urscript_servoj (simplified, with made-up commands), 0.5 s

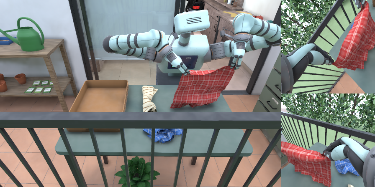R joints 128 77 -73 109 -92 61 -125, 550 -56 1064, -11 63 -77, 98 18 0, 0, tips 14 43 101, 19 48 106, 5 44 105. L joints 137 82 -70 114 131 -107 90, 508 169 1065, 0 0 -100, -98 17 0, 0, tips 9 -39 104, 18 -37 103, 2 -41 106. Torso joints 83. Base. Camera 1272 -225 1468, -81 -5 -59, -4 100 -2
right: servoj([2.2423, 1.3461, -1.2663, 1.9066, -1.6025, 1.0655, -2.1735])
right: rq_move(255)
right: set_thumb([0.014, 0.043, 0.101])
right: set_index([0.019, 0.048, 0.106])
right: set_middle([0.005, 0.044, 0.105])
left: servoj([2.3971, 1.4234, -1.2269, 1.9946, 2.2919, -1.8652, 1.5750])
left: rq_move(255)
left: set_thumb([0.009, -0.039, 0.104])
left: set_index([0.018, -0.037, 0.103])
left: set_middle([0.002, -0.041, 0.106])
set_torso([0.083])
set_base([0.000, 0.000, 0.0000])

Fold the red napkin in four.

right: servoj([2.1497, 1.2648, -1.2927, 1.7976, -1.6235, 0.9828, -2.2286])
right: set_thumb([0.016, 0.063, 0.089])
right: set_index([0.016, 0.026, 0.095])
right: set_middle([0.004, 0.036, 0.100])
left: servoj([2.2534, 1.3977, -1.2227, 1.9420, 2.1295, -1.7491, 1.4637])
left: set_thumb([0.017, -0.071, 0.087])
left: set_index([0.014, -0.018, 0.092])
left: set_middle([0.005, -0.027, 0.098])
set_base([0.000, 0.000, 0.0001])
